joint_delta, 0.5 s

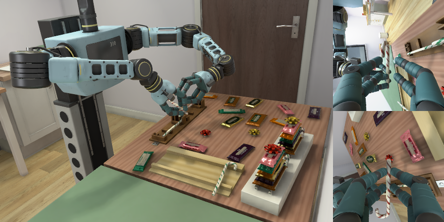R joints 108 48 -112 122 -95 39 19, 464 -32 144, 32 54 -78, -42 -65 -63, 3, tips 19 -9 131, 19 10 131, -19 10 131, -19 -11 131. L joints 89 41 -104 82 -17 75 79, 434 49 156, -47 -81 -36, 18 31 -93, 21, tips 19 19 131, 19 -19 131, -19 -19 131, -19 18 131. Torso joints 642. Base. Camera 924 -811 544, -51 76 -41, 85 52 -8

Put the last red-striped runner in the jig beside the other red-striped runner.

R491497502505476478500497t500508496i500486494m500487494r500512495 L499500500500500499499501t500500500i500499500m500500500r500500500
